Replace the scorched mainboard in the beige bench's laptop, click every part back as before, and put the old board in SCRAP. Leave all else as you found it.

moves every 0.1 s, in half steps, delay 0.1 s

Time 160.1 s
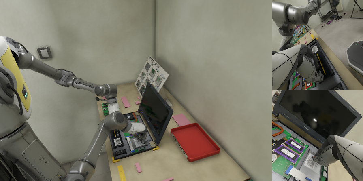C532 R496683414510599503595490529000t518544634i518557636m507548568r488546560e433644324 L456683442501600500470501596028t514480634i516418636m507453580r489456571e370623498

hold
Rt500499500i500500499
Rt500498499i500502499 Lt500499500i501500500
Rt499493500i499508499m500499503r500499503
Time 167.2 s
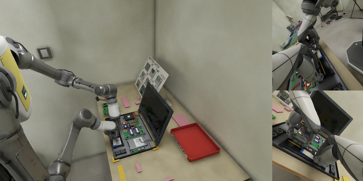C532 R457682418510599502597490524000t517544634i518555635m507549568r489547561e413648325 L456683442501600500471500596026t514480634i517421635m507453580r489457571e371623498

Lt500498500i500499500
hold
Lt500498499
Rt503517494i503483493 L496506498t501495500i500503500
Rt500501500i500499500 L496492498t501492500i499506500
Rt500499500i500501500 L506478501t502490500i500509500
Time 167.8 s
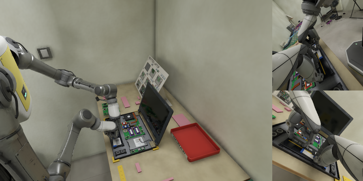C532 R457682418510599502597490524000t517544634i518556635m507549568r489547561e413649325 L456683442501600500471500596025t514478634i516421635m507453580r489457571e371623498

L520462505t500499500i500502500
Rt500499499i500500499 L536464508t502482495i503518495m500500498r500499499
Rt500498500i500500499 L555478514500500504500t500501500i500501500m500499500r501500500
R501496498t499494500i500505499m500500501 L567492517501500507500t500499501i499501501m500500501
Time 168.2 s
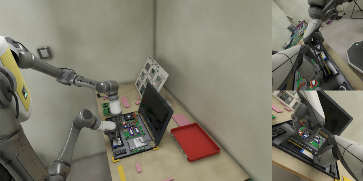C532 R457682418510599502597490524000t517543634i518558636m507549568r489547561e413649325 L460678443500600500471500596010t515469633i517431634m507453580r489457571e374620499

R501486498t498491501i499509500m500501504r500498505 L571496517503500508500t499501501i499499501m500500501
R502476496t499492500m500499507r500499506 L569498516501500507500t502477492i503522492m500500498r500499498
R504472495500498500500t500497501i499504501m500496506r500499506 L566498515501498507500t500500501i500500501m499500500r499500500
R517480492500492500500t500501500m500498505r500499505 L558500513502498505500t500495499i501503499m499500500r499500500
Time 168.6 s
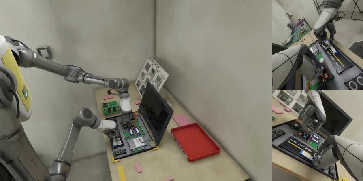C532 R457680418510599503597490524006t516535634i517566635m507549573r489545565e413649325 L474677447494600501471498596000t517461632i518439633m507453579r490457571e390614495

R536490488500480500500i500499500m500499504r500498504 L547506513t498510503i498490503m500500502r500500501
R554496483500472500500 L532512508502500501500
R565496479500468500500m500500502e578472446 L514518502
R568498476502466501500m500501502r500500501e583464439 L502516501
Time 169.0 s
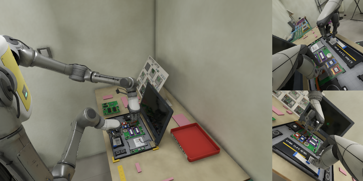C532 R464677416509600503593490536004t516535634i517566636m507546579r489543571e420647320 L484678450491600501470496595004t516464634i517435635m507453581r489456571e401610489

R568498476502464501500e580458440 L498508499
R563500478500468500500e573458447
R552502482501472498500
R536510488503480499500
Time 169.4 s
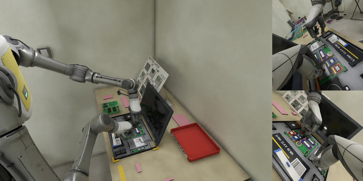C532 R480678411508600505580490559005t516536634i517566636m507547580r489543571e440636306 L485681450491600502470496595007t516467634i517433635m507453581r489456571e401611487

R519522493502490501500
R505522498
R498512499
hold
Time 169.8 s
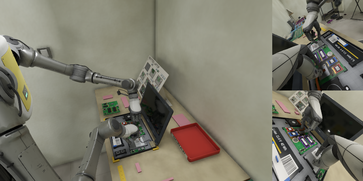C532 R484681410507600507575490565005t516536634i517566636m507547580r489543571e441635304 L485681450491600502470496595007t516467634i517433635m507453581r489456571e401611488

hold
R497498501
hold
hold
R497496503
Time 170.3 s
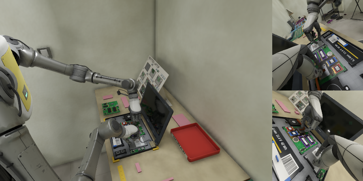C532 R484682410507599507576490565005t516536634i517566636m507547580r489543571e441635304 L485681450491600502470496595007t516467634i517433635m507453581r489456571e401611488

hold
hold
hold
R498504499 L496502500
R498508499 L496508500
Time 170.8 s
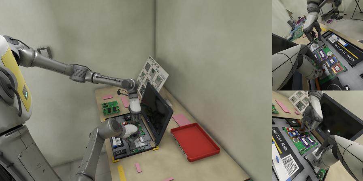C532 R484682410507599507576490565005t516536634i517566636m507547580r489543571e441635304 L485681450491600502470496595007t516467634i517433635m507453581r489456571e401611488

R496512498498500499500 L497510501
R498512499 L497510503
R498512499 L497508503
R498514499 L497508501
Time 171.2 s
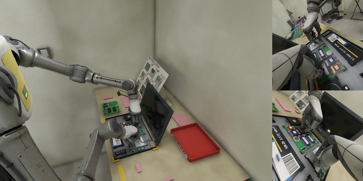C532 R484683410508600506576490565004t516536634i517566636m507547580r489543571e440636304 L485683450491600502470496595007t516467634i517433635m507453581r489456571e401611487

R498516499
Rt500498501 L500502500
hold
hold
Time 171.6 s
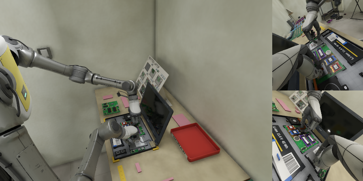C532 R484684410507600506576491565004t516537634i517566636m507547580r489543571e440636305 L485684450491600502470496595008t516467634i517433635m507453581r489456571e402612486

Li500500501
Rt500497502 Li500503500
Li501505500
Li501506500
Rt499496501
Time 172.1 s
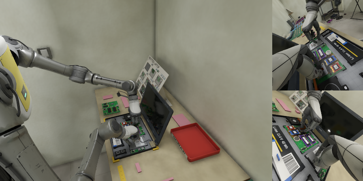C532 R484683410507600506576491565004t516537634i517566636m507547580r489543571e441636305 L485684450491600502470496595006t516467634i517436636m507453581r489456571e402612486

Li500506500
Li501507500
hold
Rt499495501 Lt501491498i502510496m500500498r500500499
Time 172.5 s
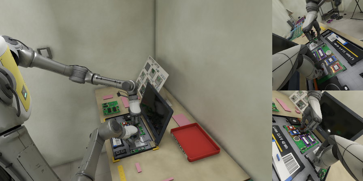C532 R484683410507600506576491565004t516537634i517566636m507547580r489543571e441636305 L485684450491600502470496595005t516467634i518440637m507453581r489456571e402612486

Lt501490497i502510495m500500497r500500498
Lt501490497i502511495m500500497r500500497
Lt501492498i502513495m500500497
R498516499 Lt500491498i502515495
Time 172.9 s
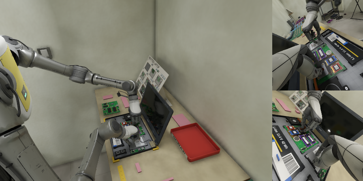C532 R484683410507600506576491565004t516536634i517566636m507547580r489543571e441636305 L485684450491600502470496595001t516463633i518439636m507453578r489456568e402612486

Rt499495501 Lt500490497i502516494m500500498r500500499
Lt500489497i502517494
Lt501488496i503518493m500500499r500499499
Lt501487496i503519493m500500499r500499499
Lt501486495i503520491
Rt499495502 L497502503t501485495i503521491m500500499r500500499
Lt501484494i504522490
Lt501483494i504523490m500500499
Lt501482493i504524489r500500499
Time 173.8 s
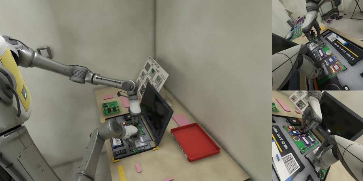C532 R484683410507600506576491565004t516536635i517566636m507547580r489543571e441636305 L485684450491600502470496595000t517462633i519439636m507453574r489456566e402611486

Rt499494501 Lt502481493i504526489m500500499
Lt502480492i503527487
Lt502479492m500500499
Lt502477491i504528486r500500499
Lt502476490i504529485
Lt503475490i505530485m500500499
Lt503474489i505531484r500499499
Rt499494502 Lt503473488i506532483
Lt503472487i506533482
L497500505t503471487i506534482m500500499
Rt499493501 L497498505t503470486i506535481
Lt503469486i506536480
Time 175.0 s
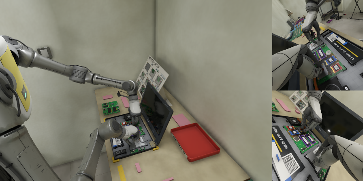C532 R484683410507600506576491565004t516536635i517566636m507547580r489543571e441636305 L485684450491600502471496596000t517462633i518440636m507453571r489455563e402611486

L498494504t504469485i507537479r500500499
Lt504468484i507537478m500499499
L498492504t504467483i507538477
L498490504t504466483i508539477
Lt504465482i508540475m500500499
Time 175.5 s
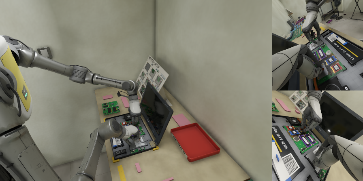C532 R484683410507600506576491565005t516535634i517566636m507547580r489543571e441636305 L485684450491600501471496596000t517462633i518440636m507452570r489455563e402612486

L498488504t504464481i508541474r499500499
Lt504463481
L498486504t505462480i509542473r500499499
Lt505462479i509543472m500500499
L498488504t505461478i509544471
Rt499494502 L497496501t506459477i510544470
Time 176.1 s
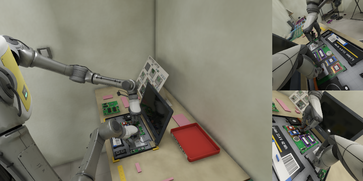C532 R484683410507600506576491565005t516535634i517566636m507547580r489543571e441636305 L485682450491600501470496595000t517462633i518440636m507452569r489454561e401611487

Lt506459476i510545469m500500499r500500499
L500498500t506458475i510546468
L499498502t506458475
L500496500t506458476
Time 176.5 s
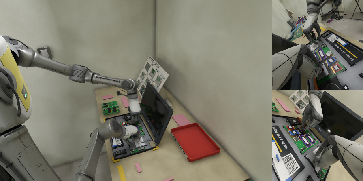C532 R484683410507600506576491565005t516536634i517566636m507547580r489543571e441636305 L485682450491600502470496595000t517461633i518439636m507452568r489454560e401611487

L498496499t505459476
L498496499t505459476
L497492501t505459476
L499486502t505459476
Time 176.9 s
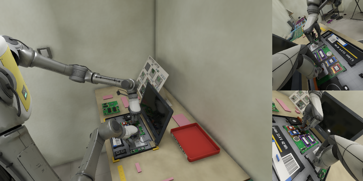C532 R484683410507600506576491565005t516536634i517566636m507547580r489543571e441636305 L485681450491600502470496595000t517461633i518439636m507452568r489454560e401611487

L500480500t505459476
L500480500t505459476
L498486499t505459476
L498494499499500502500t505459476
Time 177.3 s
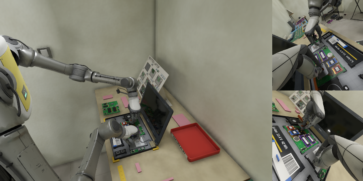C532 R484683410507600506576491565005t516536635i517566636m507547580r489543571e441636305 L485678450491600502470496595000t517461633i518439636m507452568r489454560e401610489

Lt505459476
Lt505459476
L496500500t505462478i509545470
L477498492t504466483i508540476
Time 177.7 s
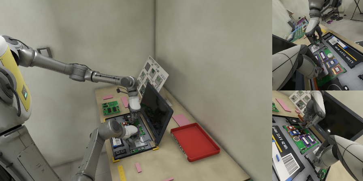C532 R484683410507600506576491565005t516536635i517566636m507547580r489543571e441636305 L485677450490600501470496595000t517461633i518439636m507452568r489454560e401610489

L453498483t503470485i507537479
L427500473t503472488i506534482
Rt499493501 L410500465t503474488i506532483
L407500464t502475489i505530485
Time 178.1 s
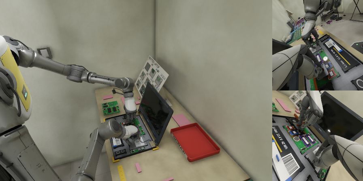C532 R484683410507600506576491565005t516536635i517566636m507547580r489543571e441636305 L473677446491600502470496595001t516463634i518441636m507452568r489454560e389616495

L414500467t503475490i505528486
L438510476t503475490i505527486
L464518488t502475490i504526487
L483514494t502475490
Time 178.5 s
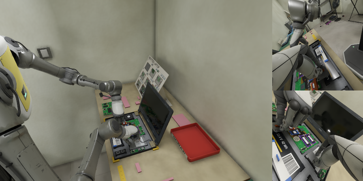C532 R484683410507600506576491565005t516536634i517566636m507547580r489543571e441636305 L458678440491600501470496595002t516465634i518442635m507452568r489454560e378620497

Lt502475491i504525488
Lt502476491
L500500500t502476491
Lt503475490i504523488
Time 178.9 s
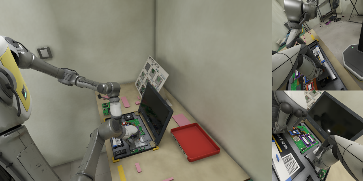C532 R484683410507600506576491565005t516535634i517566636m507547580r489543571e441636305 L457679440490600501470496595002t516465634i519443635m507452568r489454560e377620497

Lt503475490
Lt502475490
L502500501t503475490
Lt503475491
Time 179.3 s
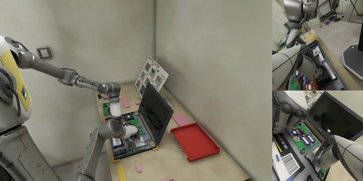C532 R484683410507600506576491565005t516535634i517566636m507547580r489543571e441636305 L457680440490600501470496595002t516466634i518443635m507452568r489454560e377620497

Rt499494502 Lt503475491
Lt503475491
Lt503475490
L499502497t503474490
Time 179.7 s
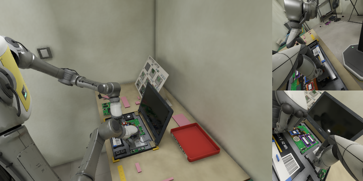C532 R484683410507600506576491565005t516536634i517566636m507547580r489543571e441636305 L457680440490600501470496595002t516466634i518443635m507452568r489454560e378620497

L500510491500502500500t503474490
L499514488t503474490
L500512491t503474490
L499508497t503474490
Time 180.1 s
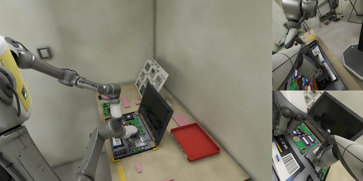C532 R484683410507600506576491565005t516536635i517566636m507547580r489543571e441636305 L457681438490600501471496596002t516466634i518443635m507452568r489454560e378621496

L500504500t503475490
Lt503475491
Lt503475491
Rt499494501 Lt503475491
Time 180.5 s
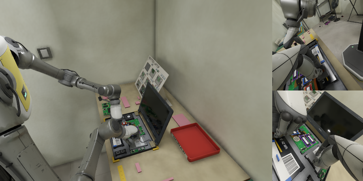C532 R484683410507600506576491565005t516536634i517566636m507547580r489543571e441636305 L457682438490600502471495596002t516465634i518443635m507452568r489454560e378621495

Lt502477492i504520490m500500501r500500501
Lt501486496i502509496m500502503r500502504
Lt500496499i499496499m500500506r500500507
Rt499494501 Lt500501500i499492500m500501507r500502509
Li499492500r500502507
Lm500500502
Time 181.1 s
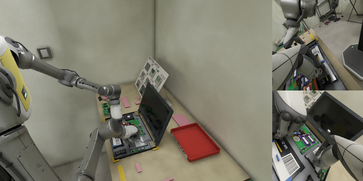C532 R484683410507600506576491565005t516535634i517566636m507547580r489543571e441636305 L457683438490600502471496596002t516463634i517439634m507453574r489455567e378622495

L498496499t500502501i500498501m500500502
L498490499m500500502
L500484500m500500502
L500482500t500499500m500500502
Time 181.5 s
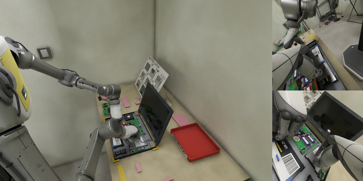C532 R484684410507600506576491565005t516535634i517566636m507547580r489543571e441636305 L457682438490600501471496596007t516466634i517433636m507453578r489457571e378621496

L500486500m499500502
Rt499495502 L498492499
Lm500500501
hold
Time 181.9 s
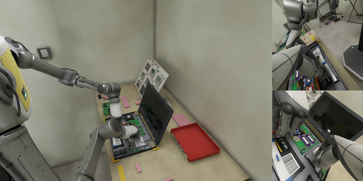C532 R484684410507600506576491565005t516535634i517566636m507547580r489543571e441636305 L457679438490600501471496596006t516466635i517433636m506453580r489457571e378621497

hold
L513490500501500498500t499503500i499498500
L532482497499500497500t499506500i499494500
L560486494498498495500t498509500i499491500
L582494494499496493500t499510500i500489500
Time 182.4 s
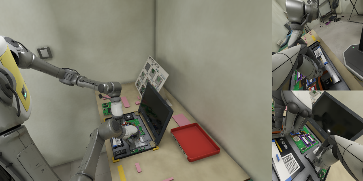C532 R484683410507600506576491565004t516536634i517566636m507547580r489543571e441636305 L461677437492600501471497596012t515470635i516430636m507453580r489457571e383619495

L596498493500496491500t498511500i500489500
L598498492498496490500t498511499i500489499
Rt499494501 L589502493498496490500i500492499
L578508494498498490500t499505500i500495500
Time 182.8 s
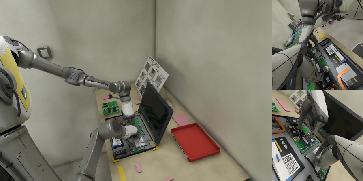C532 R484683410507600506576491565005t516536634i517566636m507547580r489543571e441636305 L479677436496600500469499595030t513481634i516417636m507453580r489457571e394616489

L548518496
L522526499t500501500
L506520501501498498500
hold
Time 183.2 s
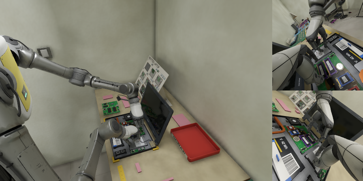C532 R484683410507600506576491565005t516535634i517566636m507547580r489543571e441636305 L491681435500600499468501595037t513486634i516412636m507453580r489457571e403615481

L497500501
hold
hold
L499506502
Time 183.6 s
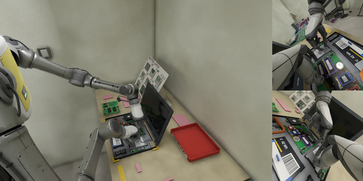C532 R484683410507600506576491565005t516536634i517566636m507547580r489543571e441636305 L491681435500600499467501594037t513486634i516412636m507453580r489457571e402615481

Rt499495502 L499514502
L497518501
L497516501501500498500
hold
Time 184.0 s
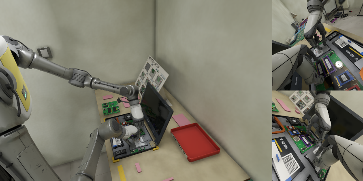C532 R484683410507600506576491565004t516536635i517566636m507547580r489543571e441636305 L490684435500600499467501594037t513486634i516412636m507453580r489457571e402616480

Rt499494501 L500504500
hold
L499502502
L499502502t500494500i500507500m500500499
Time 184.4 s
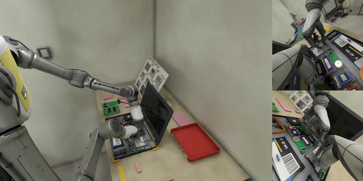C532 R484683410507600506576491565004t516536634i517566636m507547580r489543571e441636305 L491685435501600499467501594037t513486634i516412636m507453580r489457571e402616479

Lt500493500m500500498r500499498
Lt500492499i500509499m500500497
Lt500491499i501510499r500499497
Rt499493501 Lt500490499i501511499m500500498
Lt500490499i501511499m500500498r500500498
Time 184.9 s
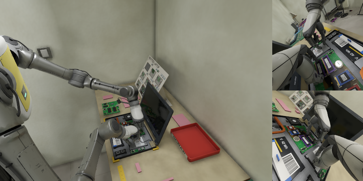C532 R484684410507600506576491565004t516536634i517566636m507547580r489543571e441636305 L491684435501600499467501594030t513482634i516417635m507453577r489456568e402616479

Lt500489499i501512498
Lt500488499i501512498
Rt499494502 Lt500487498i501514498m500500499r500500499
Lt501486498i502515498
Lt501485497i502516497m500500499
Lt501484497i502517497r500500499
Lt501483497i502518496m500500499
Lt501481497i502520496
Lt501480496
Lt501479496i502522495m500500499
Lt501478496i502523495r500499499
Lt501477495i502524494
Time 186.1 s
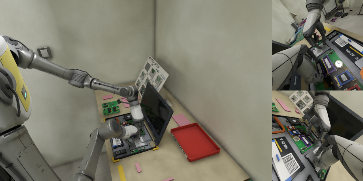C532 R484683410507600506576491565004t516536634i517566636m507547580r489543571e441636305 L491684435501600499467501594030t513481634i516417635m507453573r489455565e402616479

Lt502475495i503525494
Lt502474494i503526494m500500499
Lt502473494i503527493r500500499
Lt502472493i503529492
Lt502471493
Lt502470492i503531491m500499499
Lt503469492i504532491
Lt503468491r500500499
Lt503467491i504534490m500500499
Lt503466490i504535489
Lt503465490i504536489
Lt503463489i505537488
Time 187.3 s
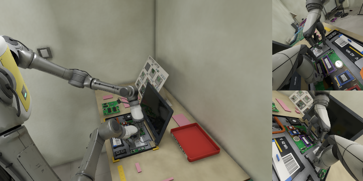C532 R484683410507600506576491565004t516536634i517566636m507547580r489543571e441636305 L491684435501600499467501594030t513481634i516417635m507452571r489455563e402616479

Lt503462488i505538487m500500499r500499499
Lt504461488i505539487
Rt499493502 Lt504460487i505540486
Lt504459486
Lt504458486i506541485m500500499r500500499
Lt504457485i506542484
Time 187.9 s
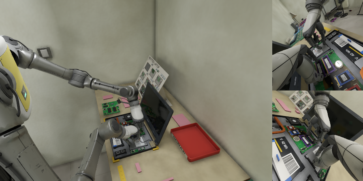C532 R484683410507600506576491565004t516536634i517566636m507547580r489543571e441636305 L491684435501600499467501595030t513481634i516417635m507452570r489454562e402616479

Lt505457484i506544483
Lt504456484
Lt505455483i505546482
Lt505454482i506547481m500499499
L497504501t505454482r500499499
